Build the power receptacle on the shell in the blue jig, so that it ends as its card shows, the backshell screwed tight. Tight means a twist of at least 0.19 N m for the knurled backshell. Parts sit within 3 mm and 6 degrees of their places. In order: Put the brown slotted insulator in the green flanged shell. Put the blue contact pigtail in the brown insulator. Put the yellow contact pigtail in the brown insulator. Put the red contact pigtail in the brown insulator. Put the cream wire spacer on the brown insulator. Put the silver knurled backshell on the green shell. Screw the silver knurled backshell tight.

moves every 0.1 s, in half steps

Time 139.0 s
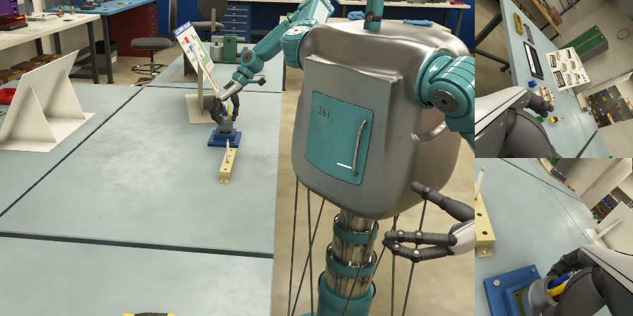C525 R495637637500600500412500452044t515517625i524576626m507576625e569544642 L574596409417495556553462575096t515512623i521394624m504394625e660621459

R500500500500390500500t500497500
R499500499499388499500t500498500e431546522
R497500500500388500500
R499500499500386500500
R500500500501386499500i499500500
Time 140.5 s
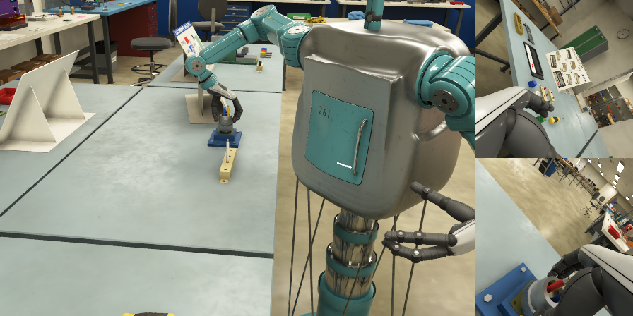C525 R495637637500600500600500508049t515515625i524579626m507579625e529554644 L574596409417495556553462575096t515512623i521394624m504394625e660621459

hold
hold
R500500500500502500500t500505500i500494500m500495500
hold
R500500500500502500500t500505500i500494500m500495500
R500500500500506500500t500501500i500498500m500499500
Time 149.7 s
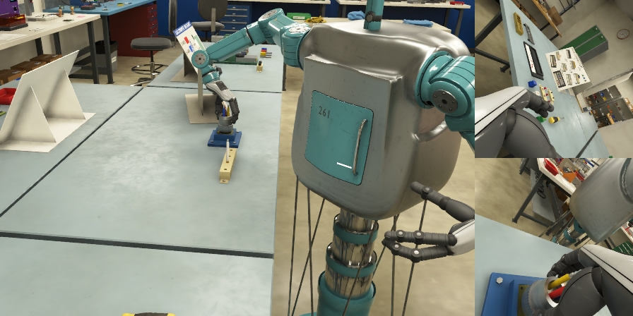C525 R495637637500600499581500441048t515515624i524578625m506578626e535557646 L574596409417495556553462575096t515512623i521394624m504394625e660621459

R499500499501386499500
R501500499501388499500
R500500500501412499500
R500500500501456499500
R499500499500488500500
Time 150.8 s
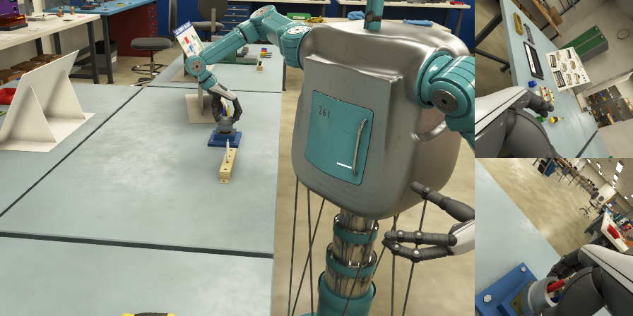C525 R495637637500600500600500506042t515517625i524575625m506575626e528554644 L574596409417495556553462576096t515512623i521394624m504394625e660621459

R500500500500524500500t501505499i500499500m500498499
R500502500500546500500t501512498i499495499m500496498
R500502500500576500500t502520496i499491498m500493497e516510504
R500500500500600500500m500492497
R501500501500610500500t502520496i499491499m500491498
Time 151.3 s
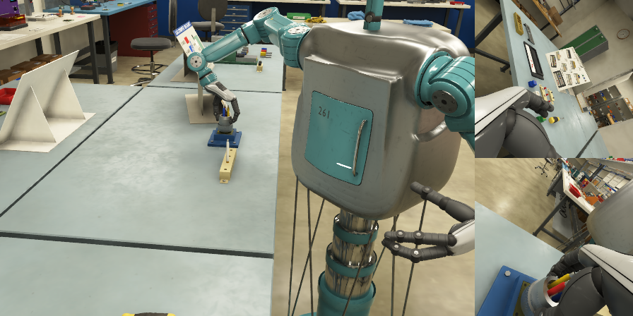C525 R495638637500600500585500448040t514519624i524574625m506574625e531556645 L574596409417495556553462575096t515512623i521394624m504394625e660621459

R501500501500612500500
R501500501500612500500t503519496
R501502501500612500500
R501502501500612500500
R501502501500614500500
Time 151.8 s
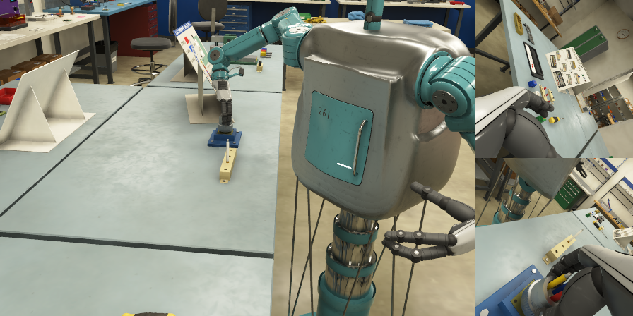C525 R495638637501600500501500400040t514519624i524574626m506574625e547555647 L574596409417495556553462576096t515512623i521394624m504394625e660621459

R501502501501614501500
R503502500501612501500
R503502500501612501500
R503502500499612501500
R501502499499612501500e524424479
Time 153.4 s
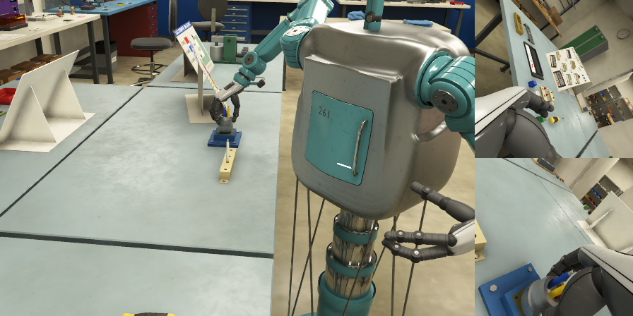C525 R495638637500600500406500467043t516517624i524576626m506576625e568541641 L574596409417495556553462575096t515512623i521394624m504394625e660621459

R500500503500400500500t499498500i500503500m500503500e490572518
R500500500499390499500
R500500500499388499500t500499500
R499498499500386500500e418532517
R499498499500386500500
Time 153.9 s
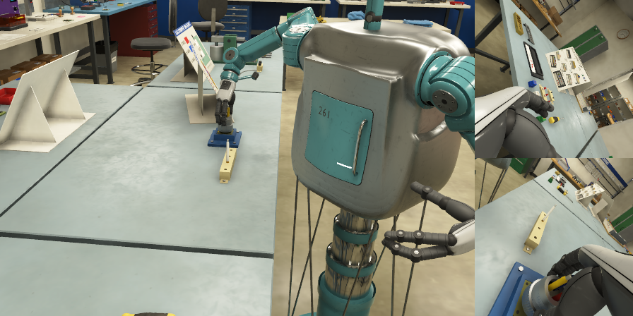C525 R495638637499600499473499404048t515515624i524579626m506578626e558556646 L574596409417495556554462575096t515512623i521394624m504394625e660621459

R499500499501388499500
R500500500501388499500
R500500500501386499500
R500500500501386499500
R500502500501388499500
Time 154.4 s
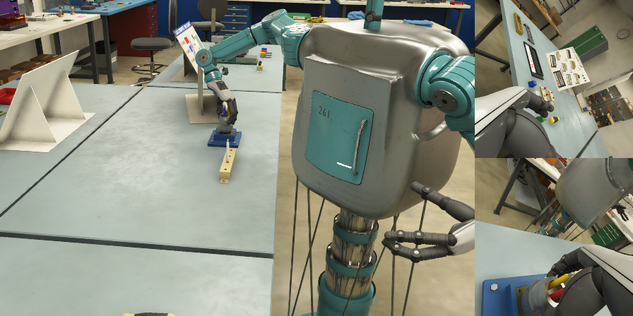C525 R495637637499600499568500426048t515515624i524579626m506579626e537557646 L574596409417495556553462575096t515512623i521394624m504394625e660621459

R501502499501388499500
R500500497503386500500
R499500499503394500500
R500500500501434499500
R500500500500476500500
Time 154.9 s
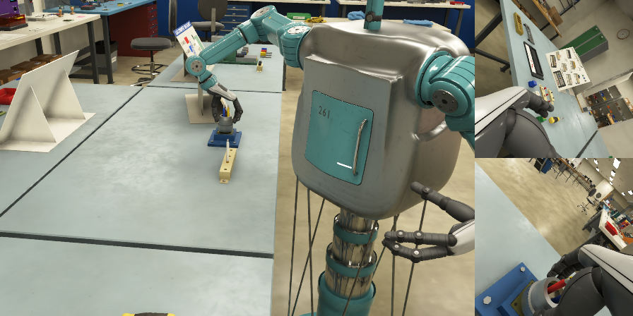C525 R495638637500600500600500506048t515515624i524579626m506579626e529554644 L574596409417495556553462575096t515512623i521394624m504394625e660621459

R500500500500496500500
hold
hold
R500500500500502500500t500505500i500494500m500495500
hold
R500500500500502500500t500505500i500493500m500495500
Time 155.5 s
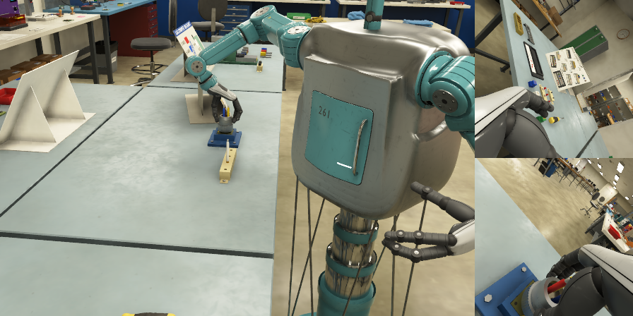C525 R495638637500600500600500508043t515517624i524575626m506575626e528554644 L574596409417495556553462576096t515512623i521394624m504394625e660621459

R500500500500506500500t500499500m500499500
R500500500500526500500t501507499i499495499m500496499
R500500500500548500500t501515498i499493498m500493498
R500502500500576500500t502521496i499491498m500491497e516510504
R500502500500598500500
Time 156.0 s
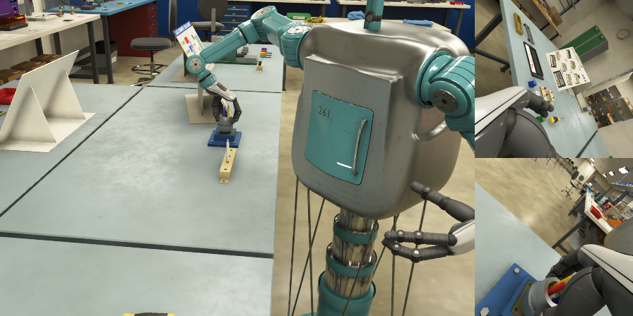C525 R495638637500600500597500475040t514518624i524572626m507574625e530555644 L574596409417495556553462575096t515512623i521394624m504394625e660621459

R500500500500610500500i498490498m499490497
R500500500500612500500
R500502500499612501500
R500502500499612501500
R499502501500612500500
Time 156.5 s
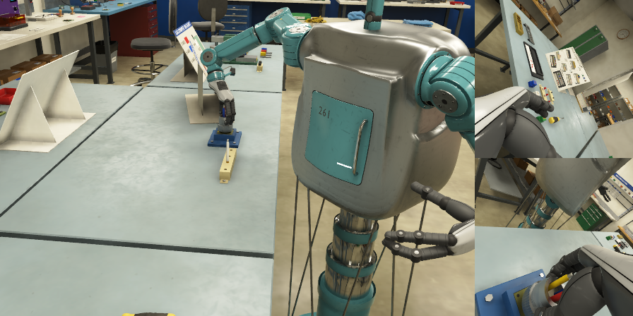C525 R495638637500600500531500405039t515519624i524572626m506574625e543556646 L575596409417495556553462576096t515512623i521394624m504394625e660621459

R499502501500612500500
R500502503500612500500
R501502501501612501500
R501502501501610501500
R501502501501610501500
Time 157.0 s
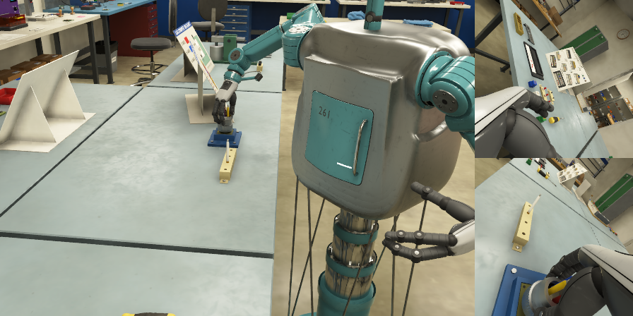C525 R495638637500600500436500424039t515519624i524573626m506574625e565551644 L575596409417495556553462576096t515512623i521394624m504394625e660621459

R500502503500612500500e520426480
R500502503500604500500
R503502503501566501500
R501502501501526501500
hold
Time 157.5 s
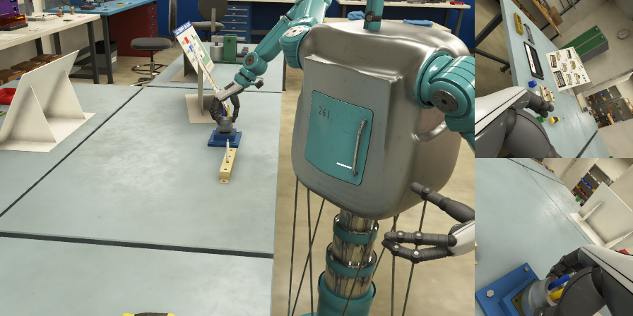C525 R495638637500600499401499484039t515519624i524573626m506574625e565536641 L574596409417495556553462575096t515512623i521394624m504394625e660621459

hold
hold
R501502501501496499500t500510499i499495499m500495499
R501502501501492499500t500501500i500500501m500500501
R503502500501472499500t500499500i500501500m500501500
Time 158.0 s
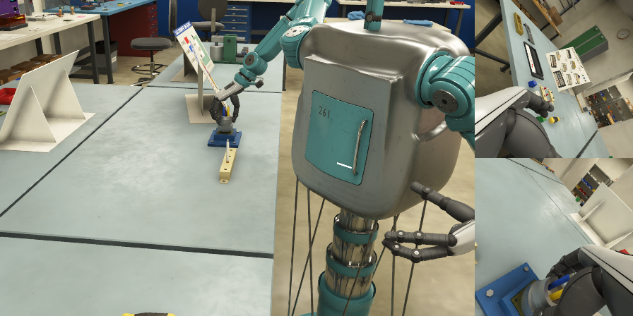C525 R495638637500600499402500481042t516518625i524574626m506575626e565536641 L574596409417495556553462575096t515512623i521394624m504394625e660621459

R503504500501450499500t500499500i500501500m500502500e524546507
R501504501500420500500t499498499i500501499m500502499e516564513
R500502500500398500500t499497500i500501500m500503500
R499500499500388500500i500501500m500502500
R500500500501388499500t500499500i500501500e435546520
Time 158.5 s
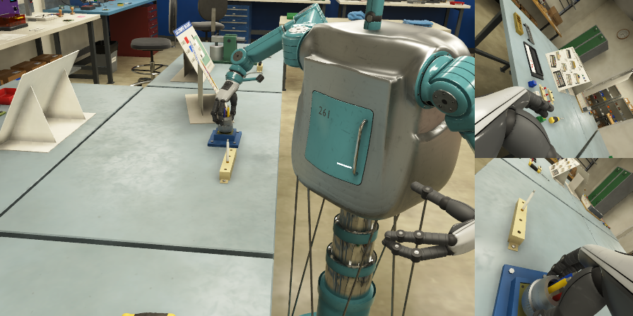C525 R495638637500600500445499416048t515515624i524577626m506578625e565552644 L575596409417495556554462575096t515512623i521394624m504394625e660621459

R500500500501386499500
R500500497501386499500i500502500
R499500499500386500500
R499500499501386499500i500501500
R499500499501388499500m501500500
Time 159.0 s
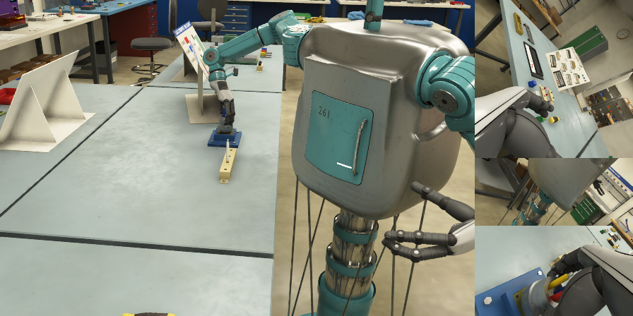C525 R495638637499600499542500409048t515515624i524579626m506578625e544558647 L574596409417495556554462575096t515512623i521394624m504394625e660621459

R501500499501388499500
R501500499501386499500
R500500500501386499500
R499500499503386500500
R499500499503394500500
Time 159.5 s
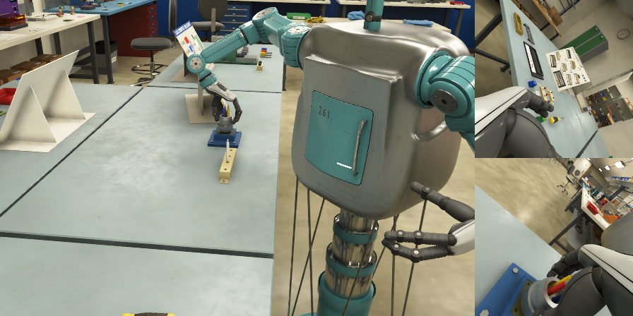C525 R495638637500600500599500488048t515515624i524579626m507578625e530556645 L574596409417495556553462576096t515512623i521394624m504394625e660621459

R501500499501434499500
R500500500501476499500
R500502500500496500500
hold
R500500500
Rt500505501i500494500m500495500
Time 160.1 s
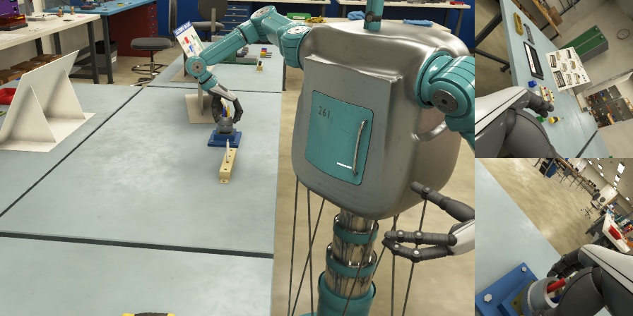C525 R495638637500600500600500508048t515515624i524579626m507578625e529555644 L574596409417495556553462576096t515512623i521394624m504394625e660621459

R500500500500502500500
Rt500505500i500494500m500495500
R500500500500504500500t500499500i500496500m500499500
R500500500500516500500t500508499i499495499m500497499
R500500500500534500500t501516497i499493498m500494498
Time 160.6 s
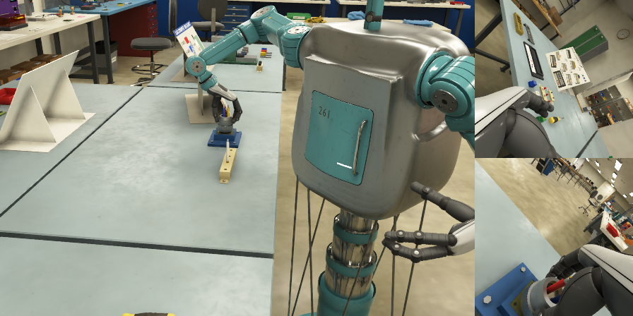C525 R495638637500600500600500503042t515516625i524573626m507574626e529555644 L574596409417495556553462575096t515512623i521394624m504394625e660621459

R500502500500562500500t502522495i498491497m500491497
R500502500500590500500e520510506
R501500501500606500500i498490498m499491498
R501500501500610500500
R500500500500612500500
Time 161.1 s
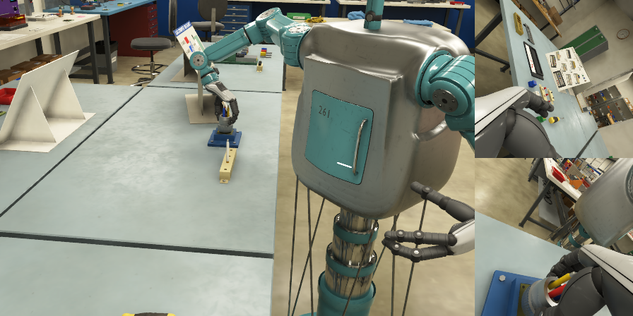C525 R495638637500600500573500432039t514519624i524573625m506574625e534556645 L574596409417495556553462576096t515512623i521394624m504394625e660621459

R500500500500612500500
R501500501499612501500
R501502501499612501500
R501502501500612500500
R500500500501612501500
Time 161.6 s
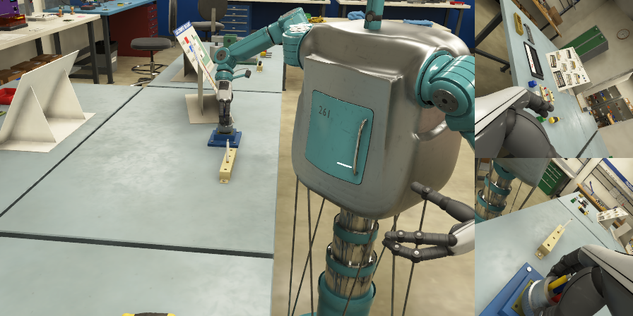C525 R495638637501600499481500402039t515519624i524573625m506574625e554555646 L575596409417495556553462576096t515512623i521394624m504394625e660621459

R501502501501612501500
R501502501500612500500
R501502501500612500500e538432479
R501502501501610501500
R501502501501586501500
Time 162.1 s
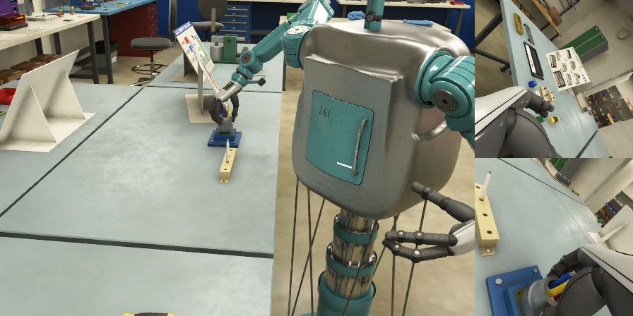C525 R495638637500600499407500464039t515519624i524574625m506574625e568541642 L575596409417495556553462576096t515512623i521394624m504394625e660621459

R501500501501544501500
hold
hold
hold
hold
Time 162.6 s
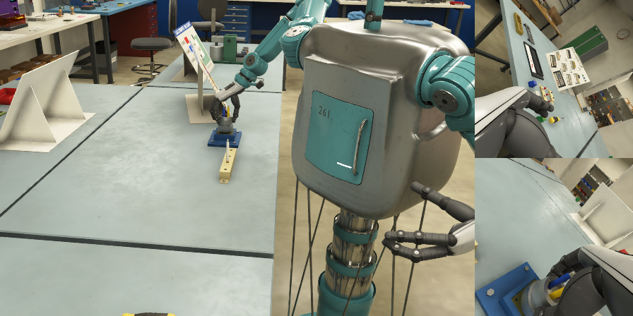C525 R495638637499600500401499483039t515519624i524574625m506574625e565536641 L574596409417495556553462575096t515512623i521394624m504394625e660621459

Rt501514498i499491499m500492498
R500502500500494500500t500505500i500497500m500497500
R500502500500476500500t500499500i500501500m500501500
R501502501500452500500t500499500e521542507
R501502501501424499500t499499500i500502500m500502500
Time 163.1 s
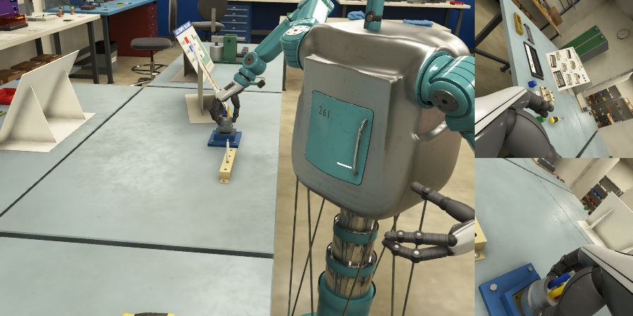C525 R495638637499600500406499467043t516518625i524576626m506575626e568541642 L574596409417495556553462575096t515512623i521394624m504394625e660621459

R500500500500400497500t499498500i500502500m500502500
R500500500499390499500t500497500i500502500m500503500e459568521
R500500500500388500500
R499500499500388500500
R499498499501388499500
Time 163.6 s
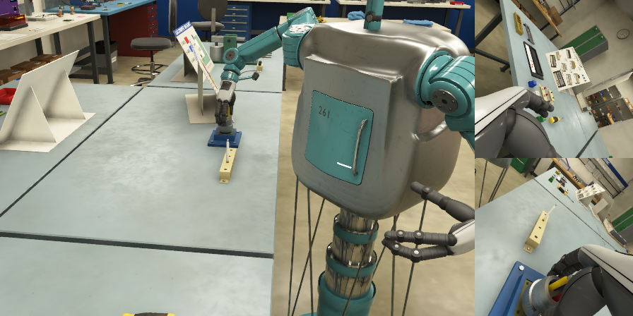C525 R495638637499600500473500404049t516515625i524578626m506579626e558556646 L574596409417495556554462575096t515512623i521394624m504394625e660621459

R499498499500386497500t500501500e405504505
R499500499501386499500m501500500
R500500497501388499500
R501500499501388499500
R500500500501386499500
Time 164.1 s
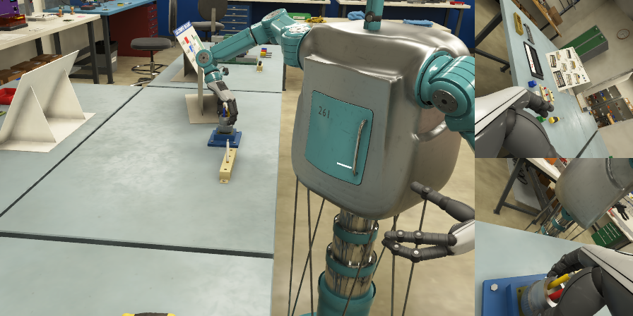C525 R495638637499600500567500426048t516515625i524578626m507579626e537557646 L574596409417495556553462575096t515512623i521394624m504394625e660621459

R499502499501386499500
R500500497501388499500
R501500499501396499500
R500500500501434499500
R500500500500474500500
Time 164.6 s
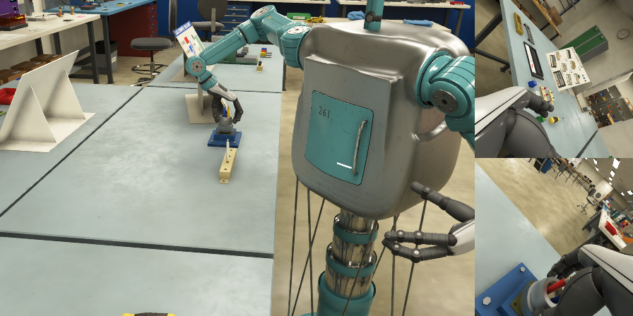C525 R495638637501600500600499506048t516515625i524578626m507579626e528554644 L574596409417495556553462576096t515512623i521394624m504394625e660621459

Rt499500500
hold
hold
R499500499500502500500t500505500i500494500m500494500
hold
R500500500500502500500t500501500i500494500m500494500
